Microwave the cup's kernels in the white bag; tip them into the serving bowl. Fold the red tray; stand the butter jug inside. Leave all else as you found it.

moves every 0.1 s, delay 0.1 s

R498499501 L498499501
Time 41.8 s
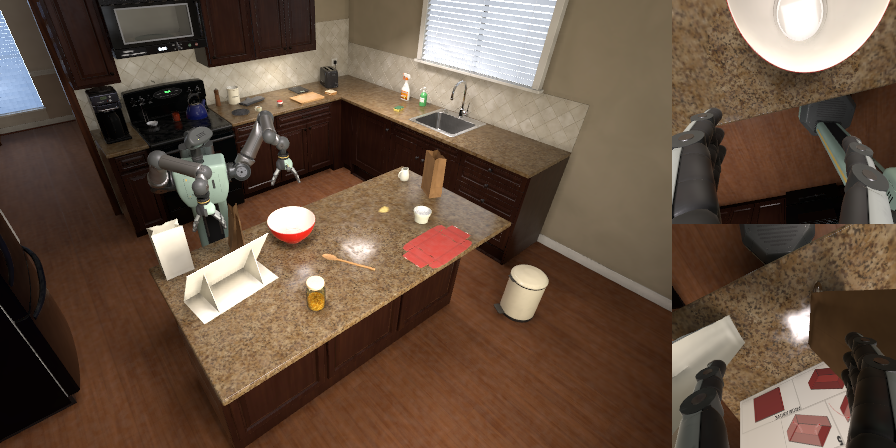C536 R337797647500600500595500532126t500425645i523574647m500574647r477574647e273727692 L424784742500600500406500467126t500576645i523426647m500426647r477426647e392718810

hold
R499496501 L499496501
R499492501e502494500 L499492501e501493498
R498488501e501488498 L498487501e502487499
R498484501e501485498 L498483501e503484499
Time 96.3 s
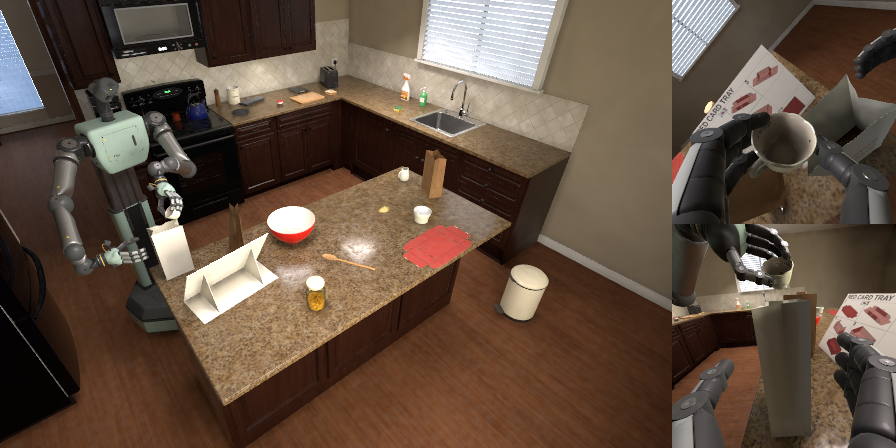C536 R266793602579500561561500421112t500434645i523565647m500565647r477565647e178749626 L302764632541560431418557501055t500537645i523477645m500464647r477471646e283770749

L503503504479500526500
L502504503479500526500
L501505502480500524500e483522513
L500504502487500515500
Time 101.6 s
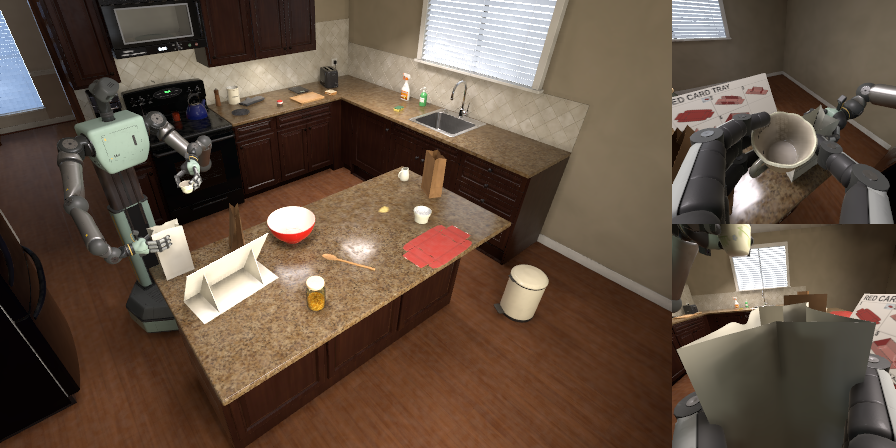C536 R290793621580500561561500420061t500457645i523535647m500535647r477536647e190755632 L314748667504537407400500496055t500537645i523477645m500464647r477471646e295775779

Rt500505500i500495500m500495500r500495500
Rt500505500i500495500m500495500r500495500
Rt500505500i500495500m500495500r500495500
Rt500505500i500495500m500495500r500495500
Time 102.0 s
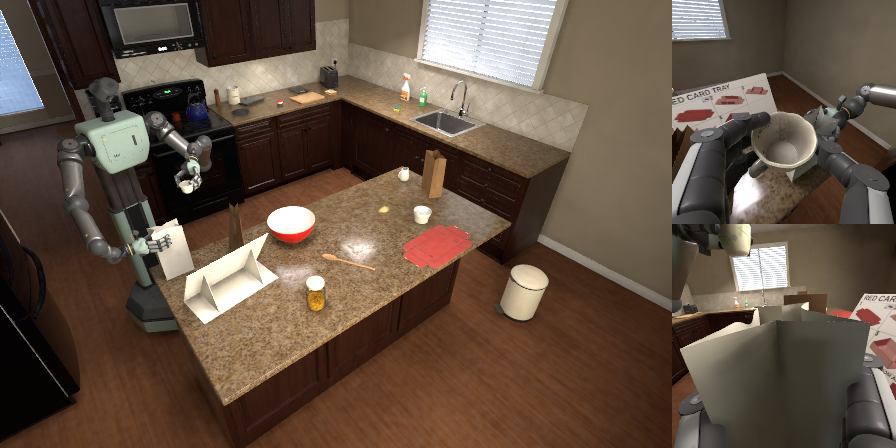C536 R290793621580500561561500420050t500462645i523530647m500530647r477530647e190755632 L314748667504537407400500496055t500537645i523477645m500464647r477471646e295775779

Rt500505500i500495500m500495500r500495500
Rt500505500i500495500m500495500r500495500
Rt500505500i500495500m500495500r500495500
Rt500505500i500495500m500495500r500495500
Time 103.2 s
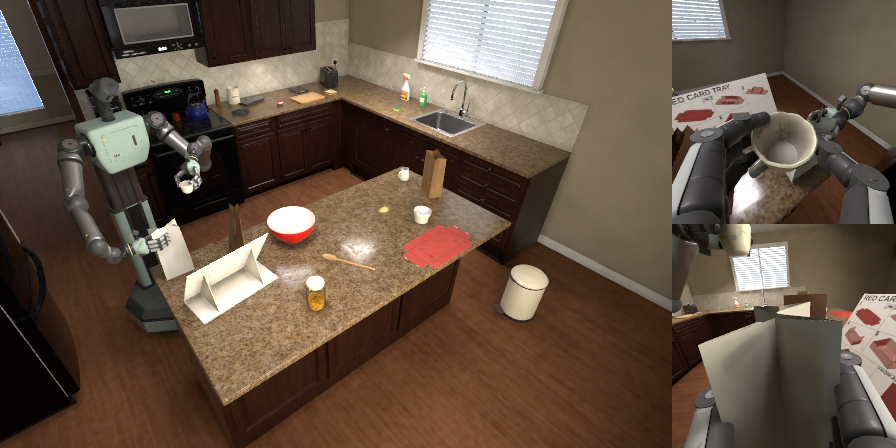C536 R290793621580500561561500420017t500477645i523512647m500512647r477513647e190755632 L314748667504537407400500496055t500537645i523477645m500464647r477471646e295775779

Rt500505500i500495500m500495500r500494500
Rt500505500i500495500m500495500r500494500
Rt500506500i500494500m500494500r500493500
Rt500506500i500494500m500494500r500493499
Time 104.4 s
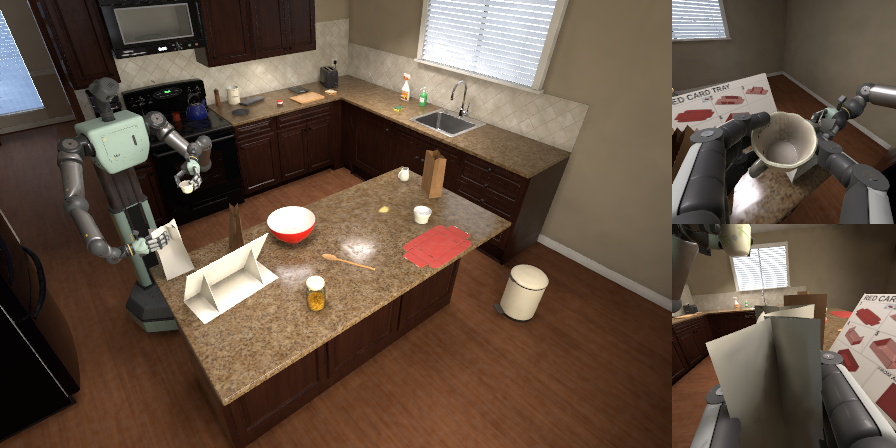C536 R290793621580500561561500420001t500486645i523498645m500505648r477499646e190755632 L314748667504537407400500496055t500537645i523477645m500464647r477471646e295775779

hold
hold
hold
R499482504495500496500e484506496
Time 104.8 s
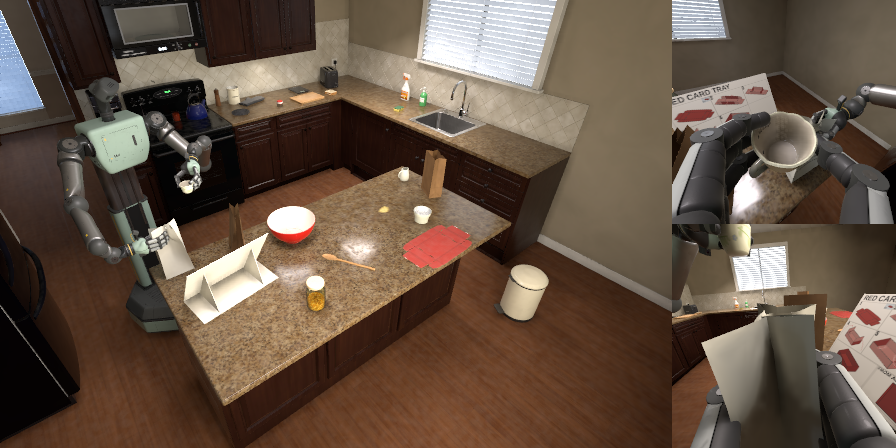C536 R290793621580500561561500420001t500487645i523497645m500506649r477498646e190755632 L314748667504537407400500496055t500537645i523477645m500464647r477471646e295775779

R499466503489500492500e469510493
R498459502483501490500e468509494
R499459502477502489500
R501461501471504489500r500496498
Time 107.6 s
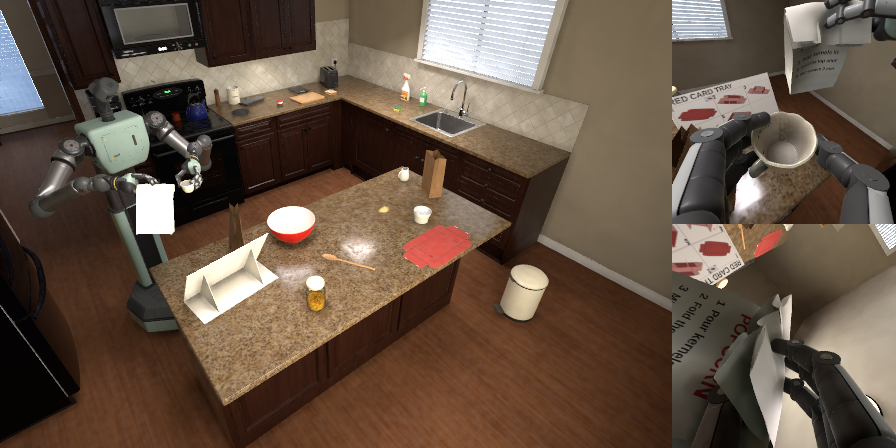C536 R298718619600500496503435576001t500489645i523495644m500508649r477494644e158751624 L314748668504538407400501495055t500537645i523477645m500464647r477471646e296775781

B510539536
B512548545
B513554551
B513559556
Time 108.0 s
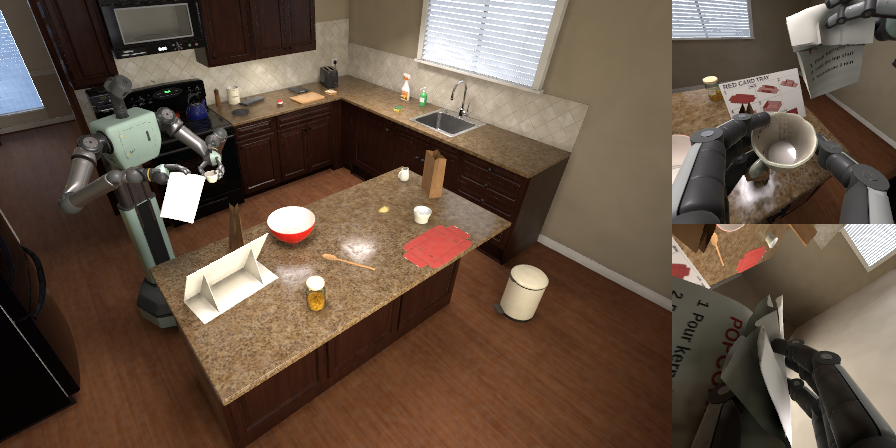C536 R331718648600500508494435576001t500489644i523495644m500508650r477494644e186751633 L342748698516537409401500483055t500537645i523477645m500464647r477471646e306775804

B514563559
B514564561
B514564561
B514561558
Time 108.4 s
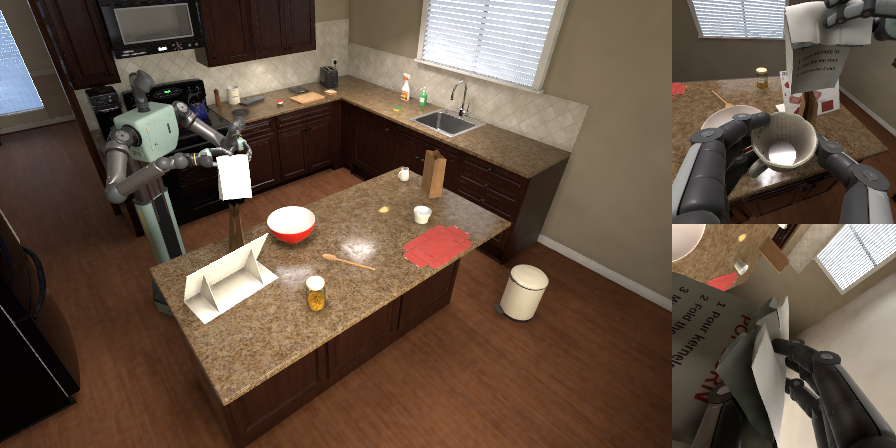C536 R370718695597500526480435574001t500489644i523495645m500508650r477494644e228751654 L371748747532537413406500466055t500537645i523477645m500464647r477471646e317775843

B513557554
R497498499 L497498499500500500500 B512551548
B510542540
B508533532
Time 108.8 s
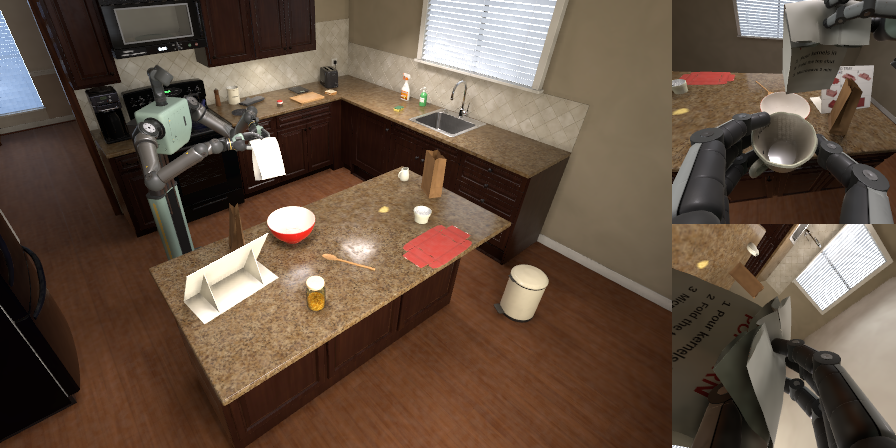C536 R398718743591501541469436570001t500489644i523495645m500509650r477494644e265751680 L390748794545537419413500452055t500537645i523477645m500464647r477471646e322775881

B506523522
B504512512
L498499496 B502504505
B505503506
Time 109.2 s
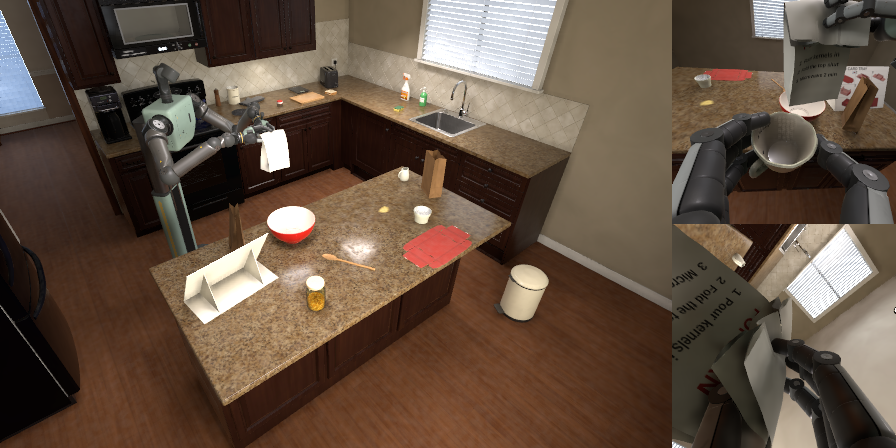C536 R405717761589500546465436568001t500490644i523495645m500509650r477494644e279751693 L395748812550537422416500446055t500537645i523477645m500464647r477471646e322775898

B511507513
B517512520
B522517527
B527522534
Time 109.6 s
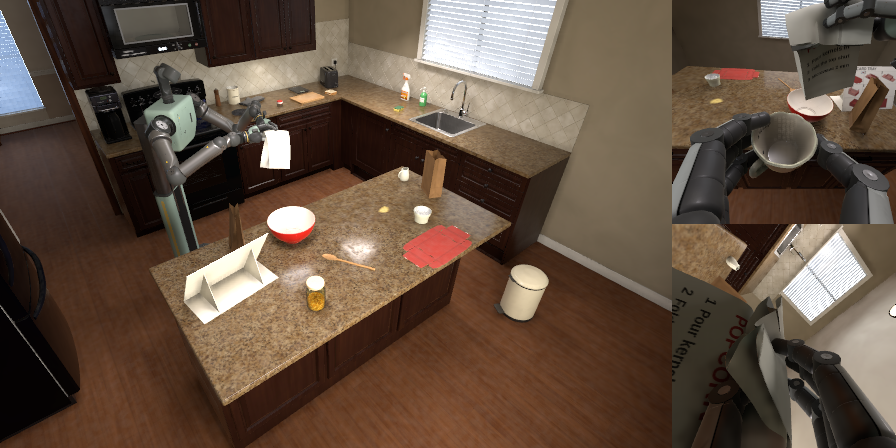C536 R413718769587500550462435566001t500490644i523496645m500509650r477494644e289751698 L400747820553538424418501443055t500537645i523477645m500464647r477471646e323775903

B531525540
B536529546
B540532551
B542535555
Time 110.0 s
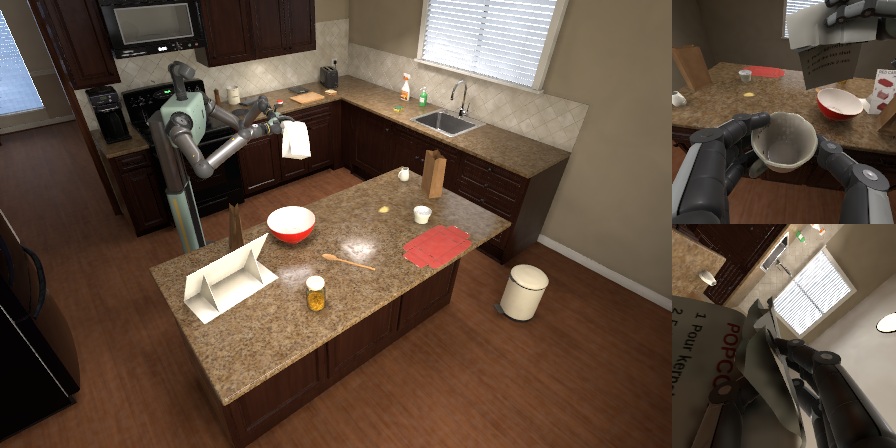C536 R434718804579500561454435561001t500491644i523496645m500509650r477494644e319751715 L415748853563538432426500432055t500537645i523477645m500464647r477471646e328775923

B544537559
B548539563
B549540564
B551543567
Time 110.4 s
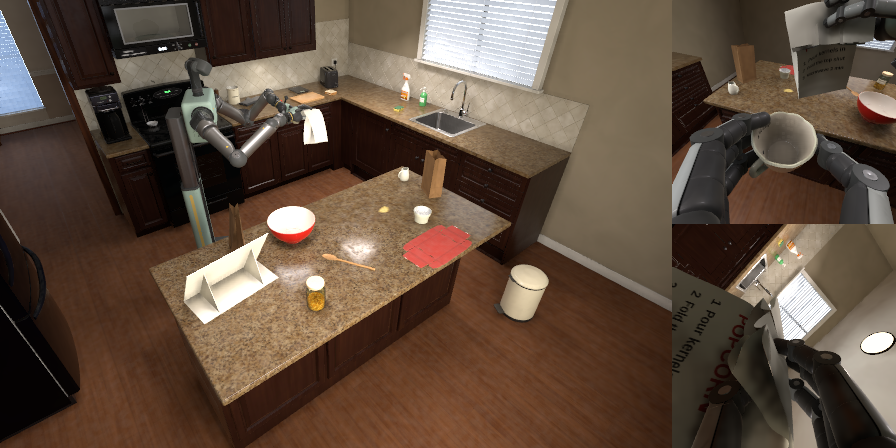C536 R457718856567500574443435551001t500491644i523496645m500509650r477494644e358751746 L429748900574538444440500420055t500537645i523477645m500464647r477471646e330775953

B552544568
B552543568
B551542567
B550542566
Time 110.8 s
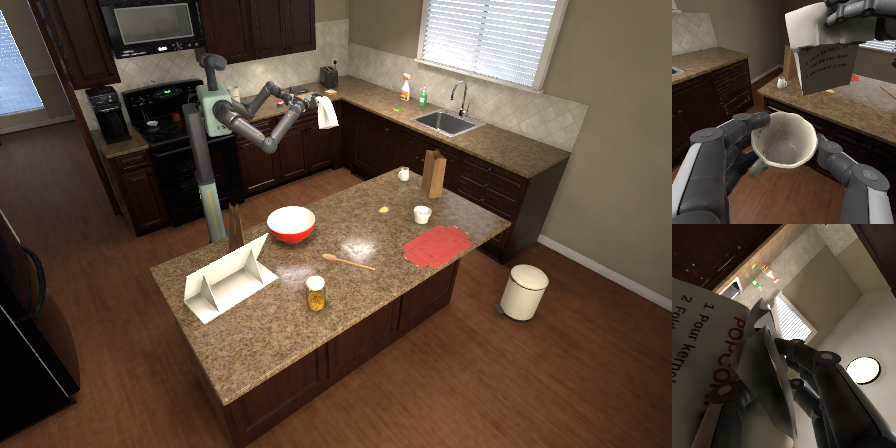C536 R470718919550500586434435539001t500491644i523496645m500509650r477494644e396751790 L434748956584538461458500409055t500537645i523477645m500464647r477471646e326775987

B548540562
B546539561
B543536557
B540533553
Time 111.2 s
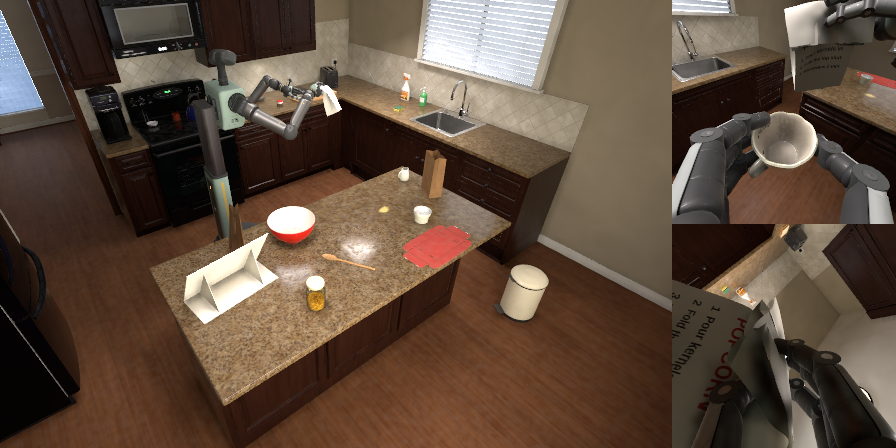C536 R470718978533500594428435525001t500491643i523496645m500510650r477494644e422751838 L428748999590538477476500403055t500537645i523477645m500464647r477471646e316775999

B537529547
B533525541
B529522537
B523518530
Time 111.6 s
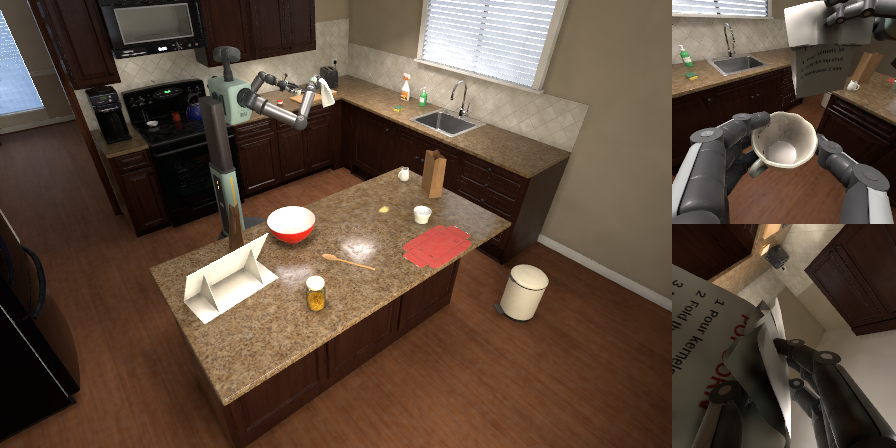C536 R464718999521500598425436516001t500491643i523496645m500510650r477494644e436751878 L418748999592537489488500401055t500537645i523477645m500464647r477471646e304775999

B518515524
B513510517
B508506509
B503502504
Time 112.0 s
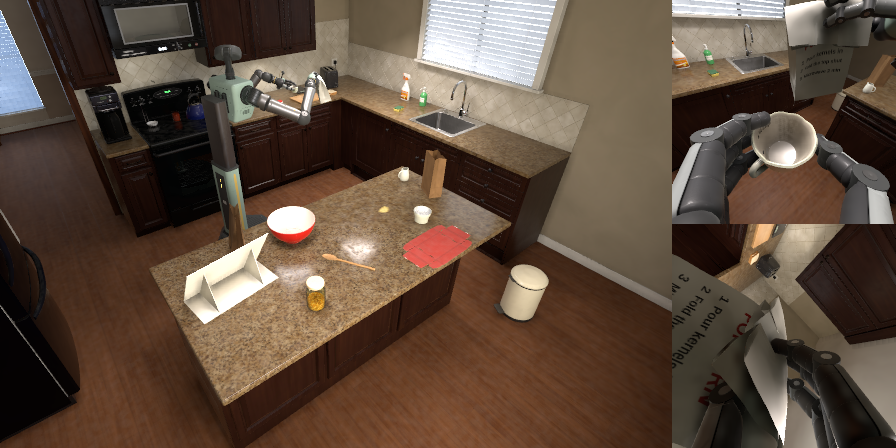C536 R457718999513500599424436510001t500491644i523495644m500510650r477494644e441751899 L410748999593537496496500400055t500537645i523477645m500464647r477471646e297775999

B504500505
B510499511
B517500519
B522500526
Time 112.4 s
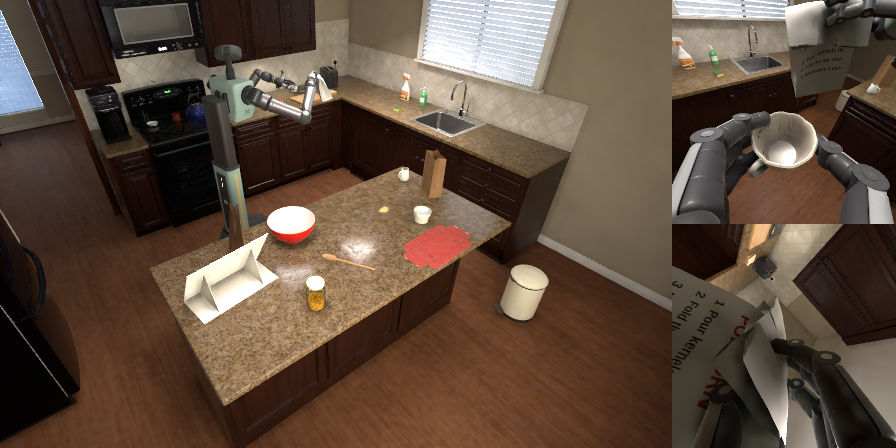C536 R457717999510500599424436508001t500491644i523495644m500510650r477494644e443751904 L409747999593537499498501400055t500537645i523477645m500464647r477471646e296775999

B528501532
B533501538
B538502543
B542502548
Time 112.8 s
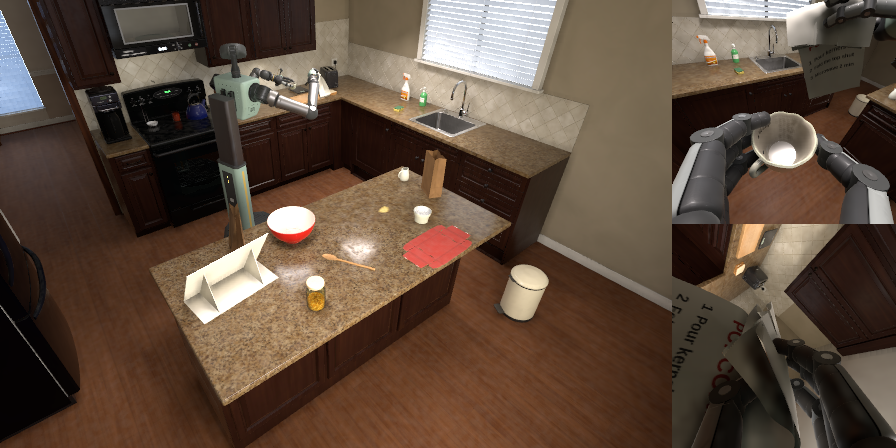C536 R453718999500500600424435500001t500491644i523496645m500510650r477494644e453751927 L403748999592538508509500400055t500537645i523477645m500464647r477471646e293775999

B545502552
B547502556
B550502558
B552503561
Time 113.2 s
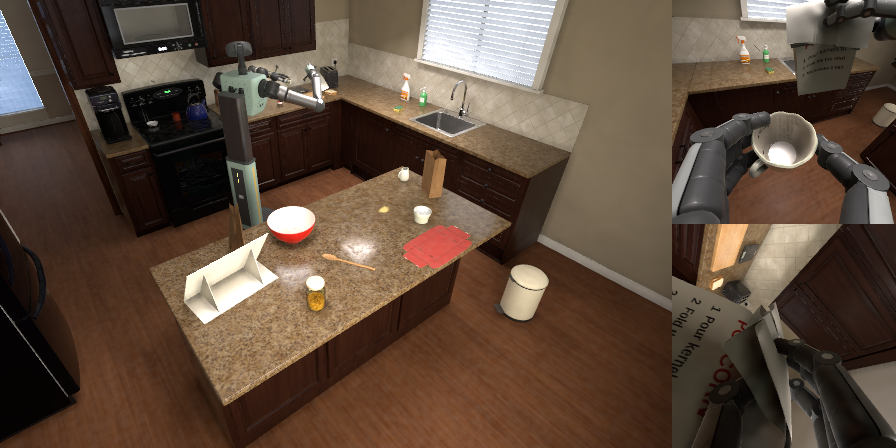C536 R442718999484500599425435488001t500491644i523497645m500510650r477494644e464751965 L390748999590538523525500403055t500537645i523477645m500464647r477471646e285775999

B552503561
B553503561
B552502560
B551503560
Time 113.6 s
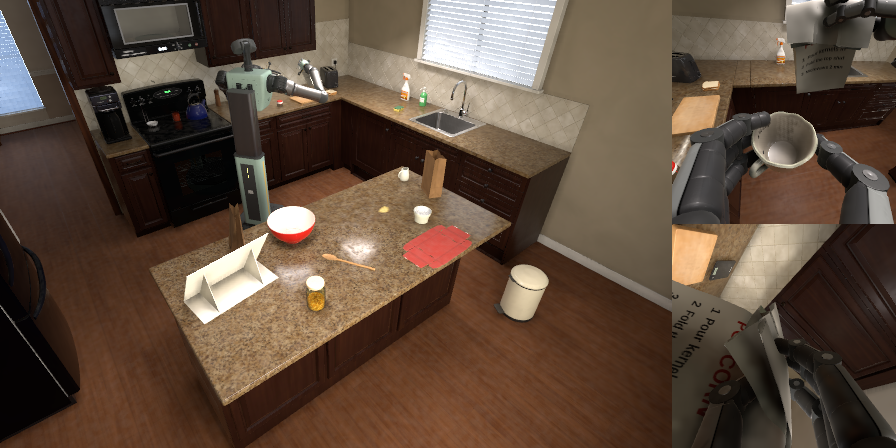C536 R421718999466500594428435474001t500491644i523497645m500510650r477494644e470751999 L369748999584538539543500409055t500537645i523477645m500464647r477471646e274775999

B548503557
B546502553
B542501549
B538501545
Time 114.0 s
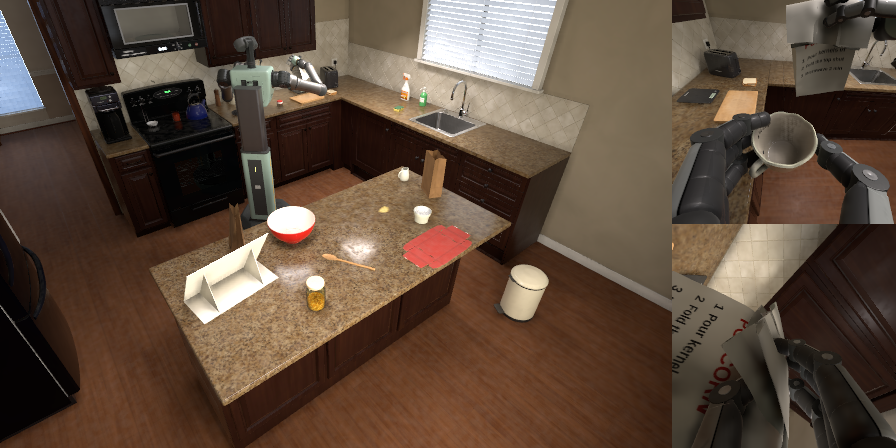C536 R395718999450500587434435462001t500491644i523497645m500510650r477494644e467751999 L345748999576538553557500418055t500537645i523477645m500464647r477471646e262775999

B534501540
B530501534
B524501528
B518500521
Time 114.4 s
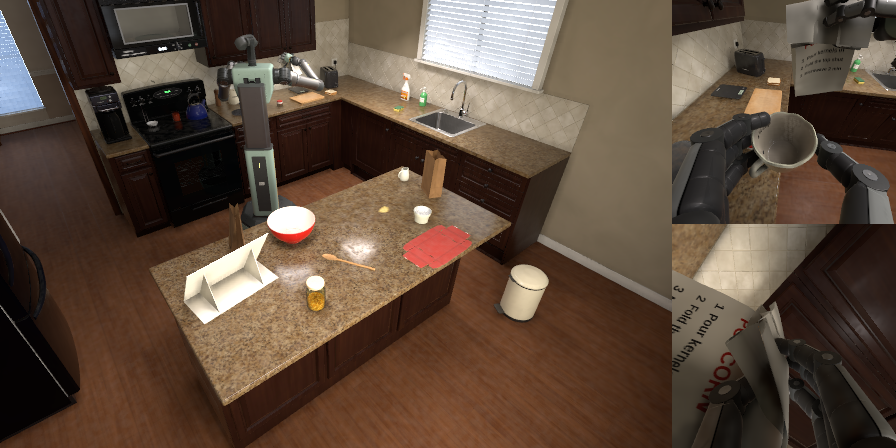C536 R375718999440500580439435455001t500491643i523497645m500510650r477494644e461751999 L326748999569537562566500425055t500537645i523477645m500464647r477471646e252775999

B512500514
B506500507
hold
hold
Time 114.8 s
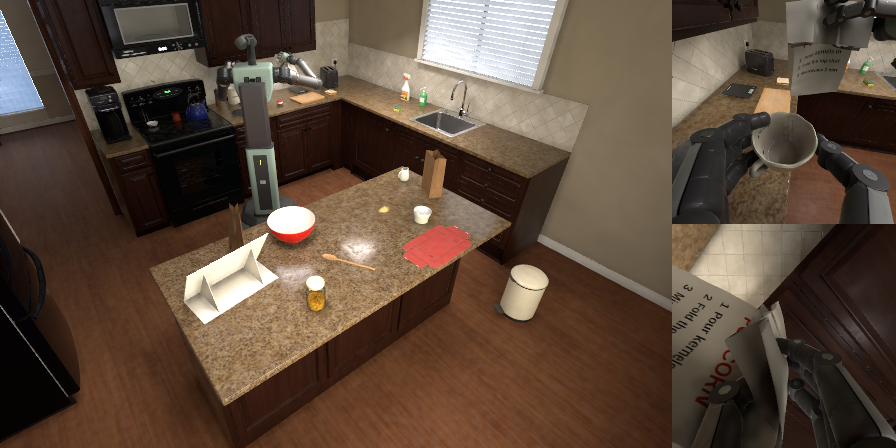C536 R368718999438500578440435452001t500491644i523497645m500510650r477494644e457751999 L320748999567537564569500428055t500537645i523477645m500464647r477471646e249775999

hold
hold
hold
hold
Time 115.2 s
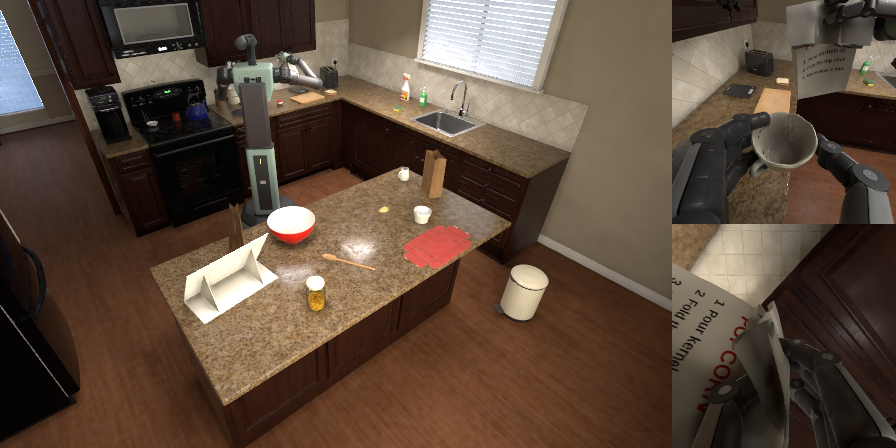C536 R368718999438500578440435453001t500491644i523497645m500510650r477494644e457751999 L320748999567537564569500428055t500537645i523477645m500464647r477471646e249775999

hold
hold
hold
hold
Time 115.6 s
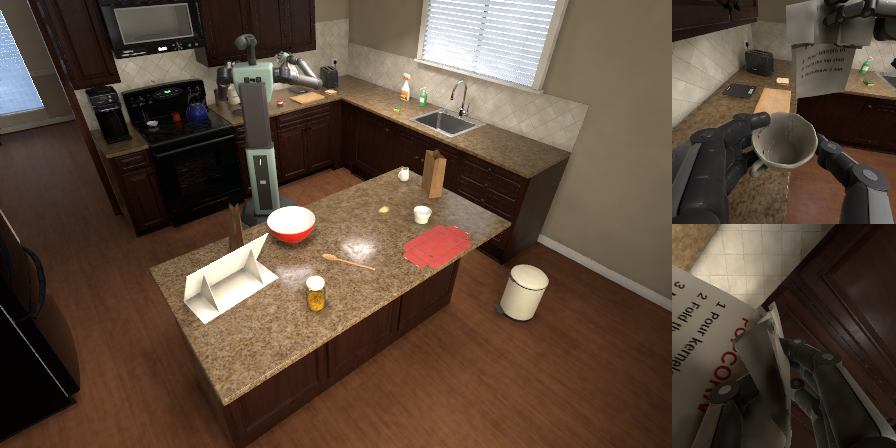C536 R368718999438500578440435452001t500492643i523497645m500510650r477494644e457751999 L320748999567537564569500428055t500537645i523477645m500464647r477471646e249775999

L494521504500496500500
L489543510500492500500
L487552512500491500500
L486550511500491499500
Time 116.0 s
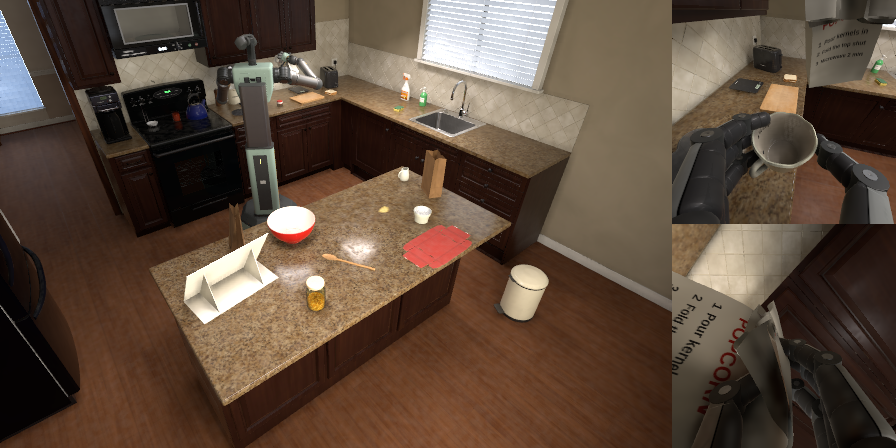C536 R368718999438500578440435453001t500492643i523497645m500511651r477494644e457751999 L318760999562538569574500433055t500537645i523477645m500464647r477471646e249781999

L486550511500491499500
L487551511500491500500
L488551511500491500500
L488550511500491500500
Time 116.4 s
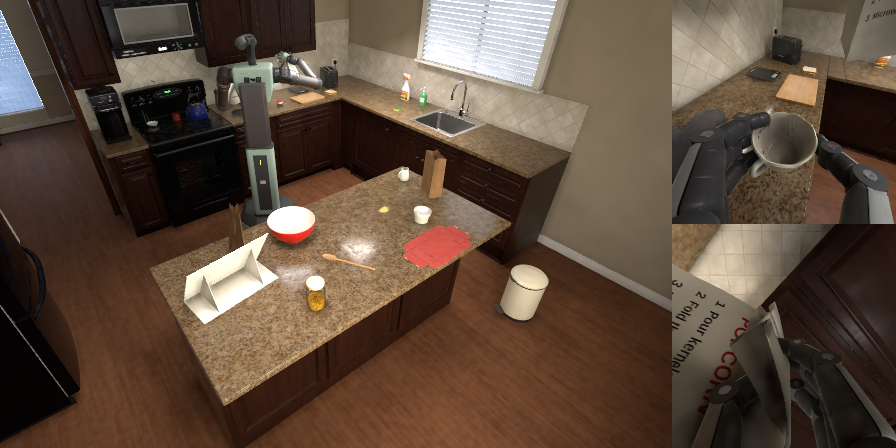C536 R368718999438500578440435452001t500492643i523497645m500511651r477494644e457751999 L312782999553538576582500443055t500537645i523477645m500464647r477471646e252791999

L488550511500491500500
L488552512500491500500
L489551511500491500500
L490551509500492500500e510505494
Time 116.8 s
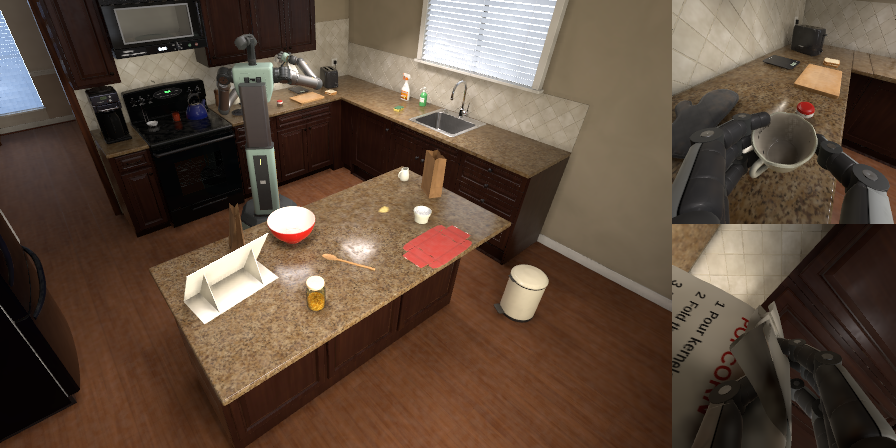C536 R368718999438500578440435453001t500492643i523497645m500511651r477494644e457751999 L307805999543538582589499454055t500537645i523477645m500464647r477471646e256797999

L493551506500494500500e508503497
L496553504
L499553501501498499500
L499548499
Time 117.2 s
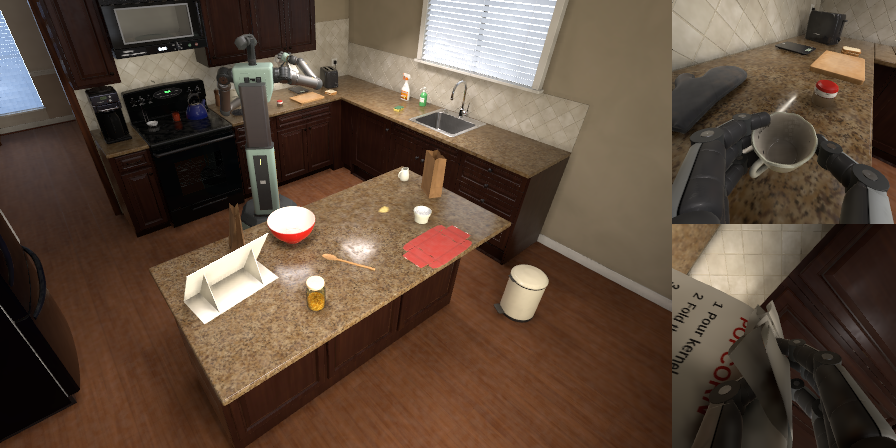C536 R368718999438500578440435453001t500492643i523496645m500511651r477494644e457751999 L304828999537538585592499460055t500537645i523477645m500464647r477471646e260799999

L500530498500500500500
hold
L500499498
hold
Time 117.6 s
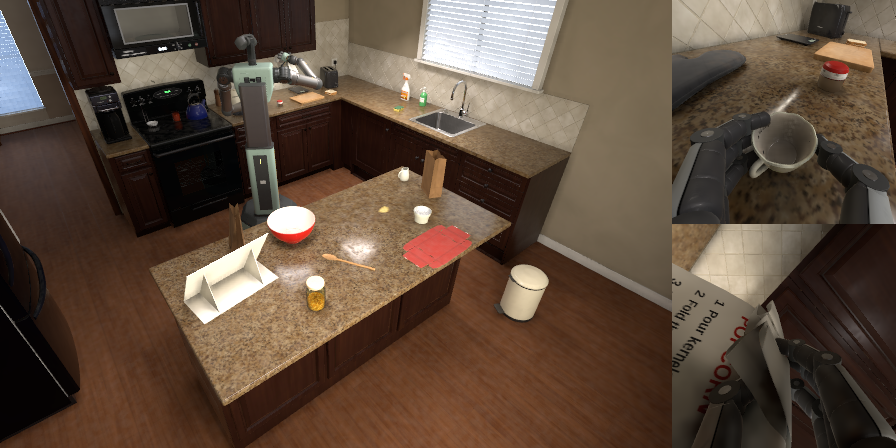C536 R368718999438500578440435453001t500492643i523496645m500511651r477494644e457751999 L304839999537537585592499461055t500537645i523477645m500464647r477471646e263799999

hold
hold
L500499500
hold
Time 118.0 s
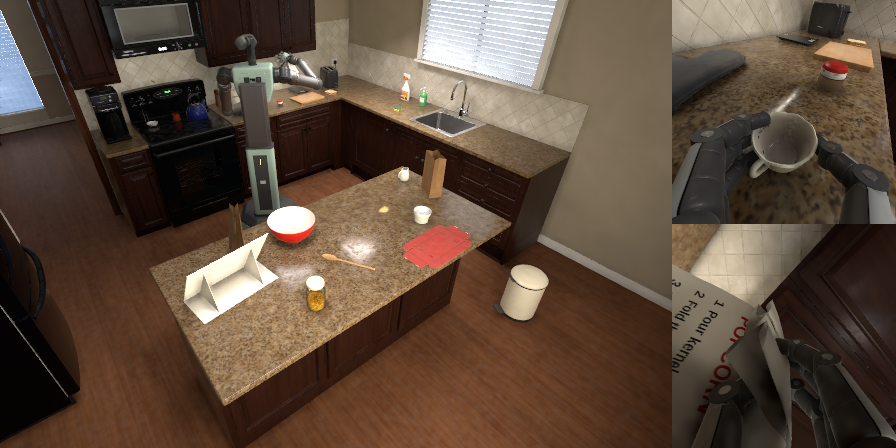C536 R368718999438500578440435453001t500492643i523496645m500511651r477494644e457751999 L304839999537538585592499461055t500537645i523477645m500464647r477471646e263799999

hold
hold
hold
L499501499
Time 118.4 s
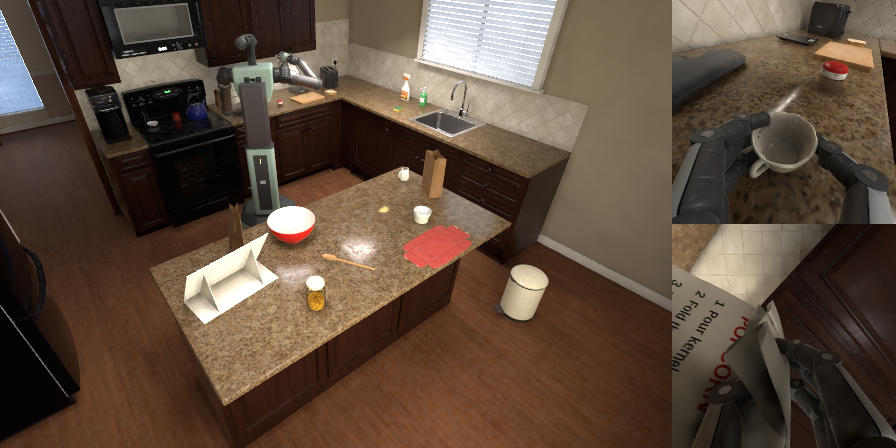C536 R368718999438500578440435453001t500492643i523496645m500511651r477494644e457751999 L304839999537538585592499461055t500537645i523477645m500464647r477471646e263799999

L499504499
L500505499
L500505499
L500504498
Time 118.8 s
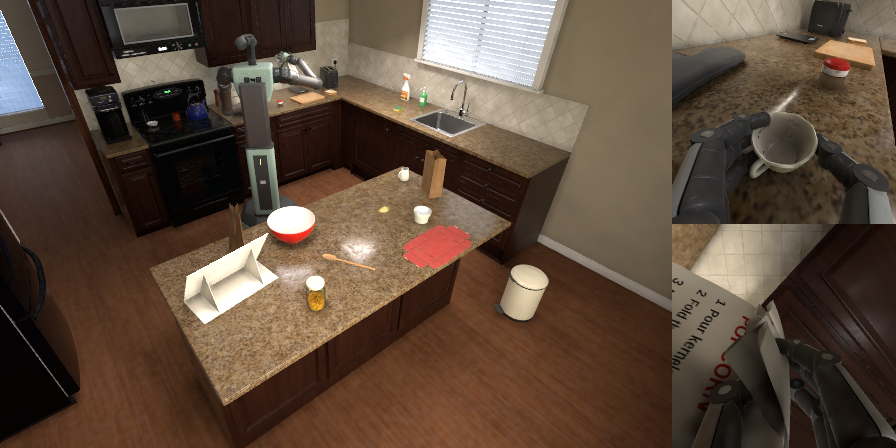C536 R368718999438500578440435453001t500492643i523496645m500511651r477494644e457751999 L304841999537538585592499461055t500537645i523477645m500464647r477471646e264799999

L499505498
L499499499
hold
L499497499
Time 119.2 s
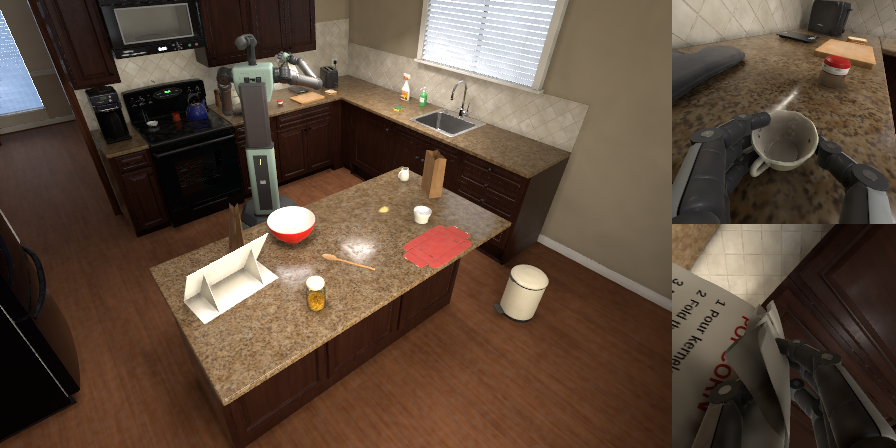C536 R368718999438500578440435452001t500492643i523496645m500511651r477494644e457751999 L304842999537538585592499461054t500537644i523477645m500465647r477472646e264799999

hold
hold
hold
Lt500491499m500510499r500504500
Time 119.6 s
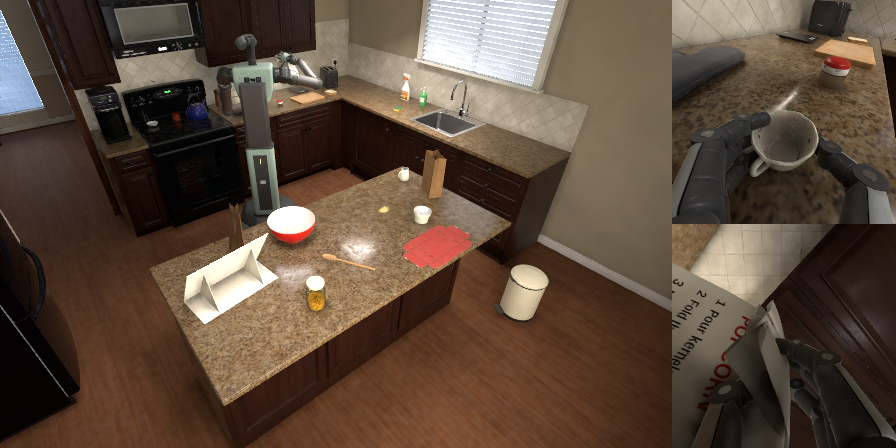C536 R368718999438500578440435452001t500492643i523496645m500511651r477494644e457751999 L304842999537538585592499461054t500537644i523477645m500465647r477472646e264799999

Lt500497500m500504500r500501500
Lt500501500m500499500r500499500
Li500499500
Lt500501500i500498500m500499500r500499500
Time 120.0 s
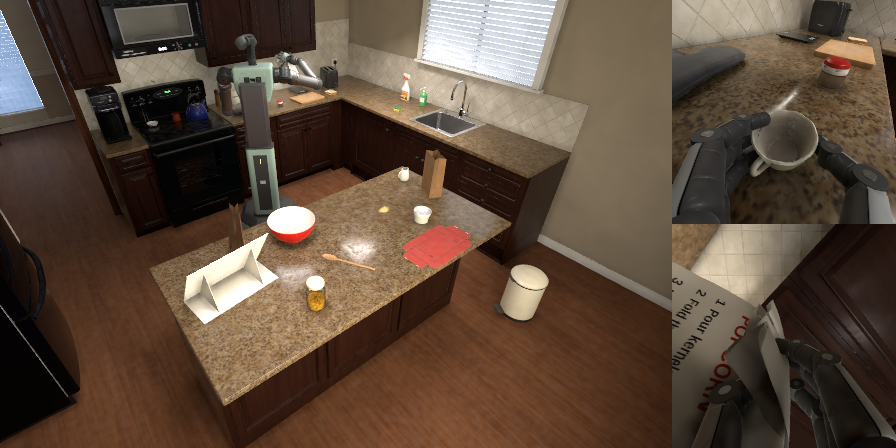C536 R368718999438500578440435453001t500492643i523496645m500511651r477494644e457751999 L304842999537538585592499461056t500538645i523477645m500464647r477471646e264799999

Lt500501500m500499500r500499500
Lt500503500i500497500m500497500r500497500
Lt500507500i500491501m500494500r500492500
Lt500510500i500484501m500491499r500487500
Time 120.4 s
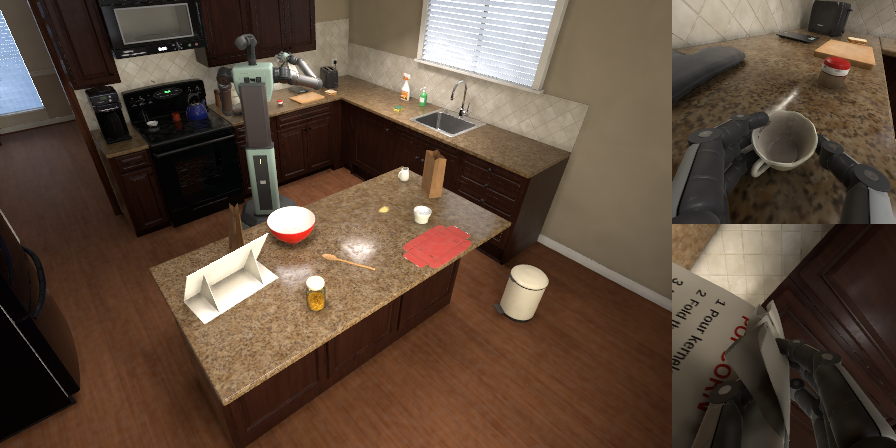C536 R368718999438500578440435452001t500492643i523496645m500511651r477494644e457751999 L304842999537538585592499461060t500540645i523474645m500462647r477469646e264799999

Lt500511500i500481501m500490499r500485500
Lt500511500i500482500m500489499r500486500
Lm500493500
Lt500504500m500497500r500495500
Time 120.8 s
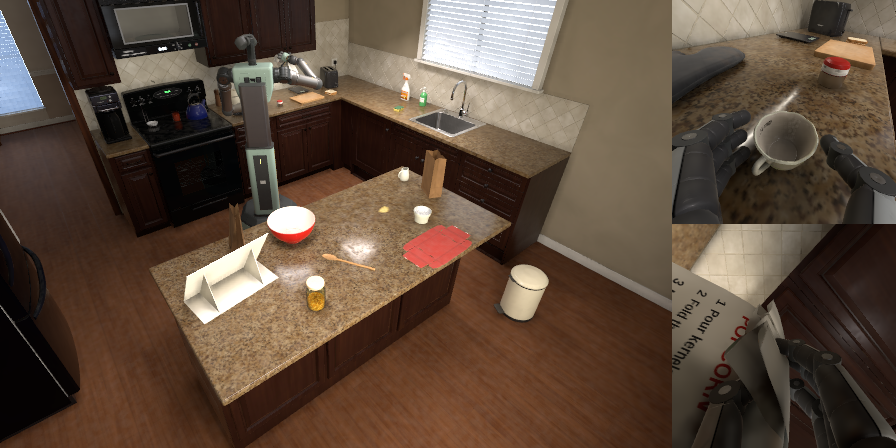C536 R368718999438500578440435453001t500492643i523496645m500511651r477494644e457751999 L304842999537538585592499461084t500551645i523453647m500450646r477453647e264799999

Lt500501500
Lt500499500m500501500
hold
hold
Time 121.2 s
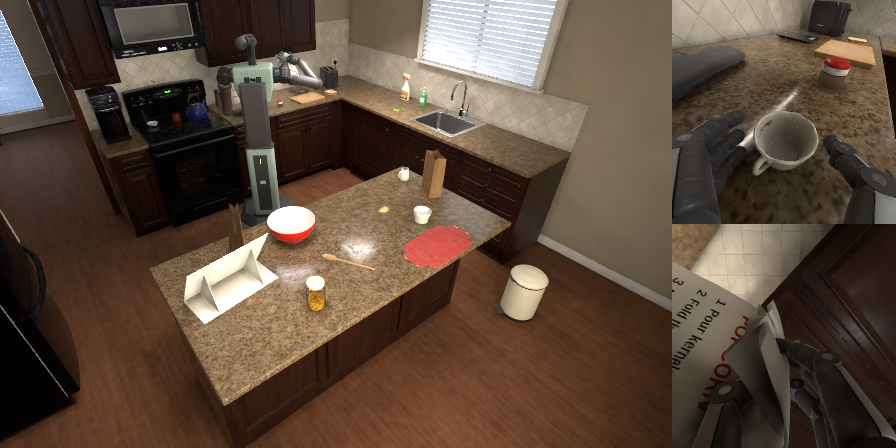C536 R368718999438500578440435453001t500492643i523496645m500511651r477494644e457751999 L304842999537538585592499461087t500553645i523450646m500449646r477450647e264799999

hold
L494493486
L489488474
L486487469
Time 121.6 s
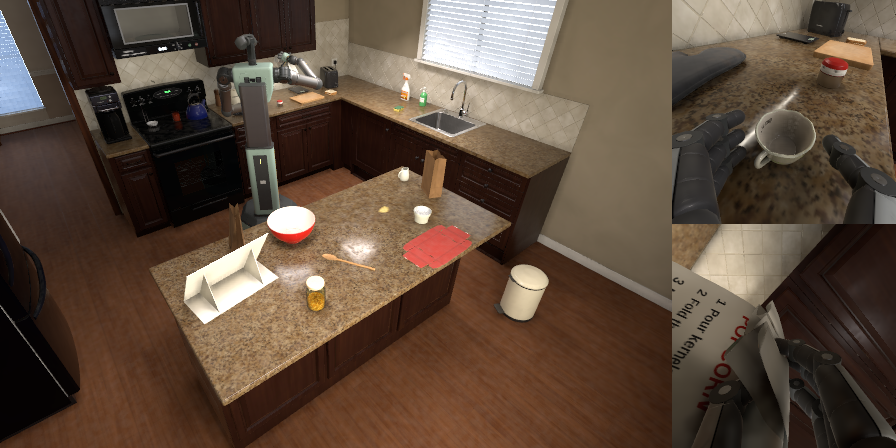C536 R368718999438500578440435453001t500492643i523496645m500511651r477494644e457751999 L302840999537538585592499461086t500552645i523450646m500449646r477450647e263800999

L487487472
L492492482
L497497494
hold
